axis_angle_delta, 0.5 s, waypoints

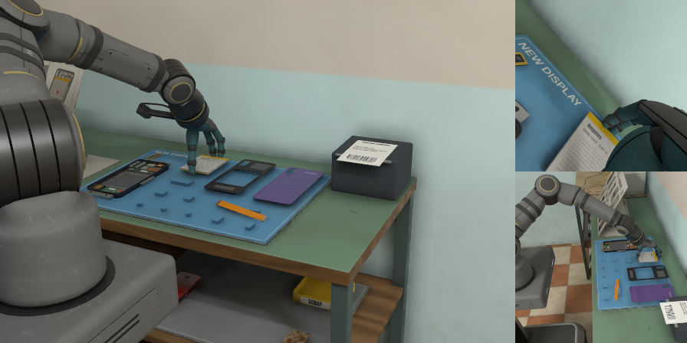R 601 129 838, 0 0 -100, 100 1 0, 79, tips 12 -7 104, 18 84 105, 3 85 105. Base. Camera -392 -516 1278, 82 44 -36, 46 -89 -3

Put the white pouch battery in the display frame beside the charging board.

position: -4.0 3.3 3.0; rotation: -0.57 -0.36 0.74 0.6; gripper: 6.4; thumb: 0.1 1.0 0.2; index: 0.0 -0.8 0.2; middle: 0.0 -0.2 0.0
base: 0.0 0.0 0.0
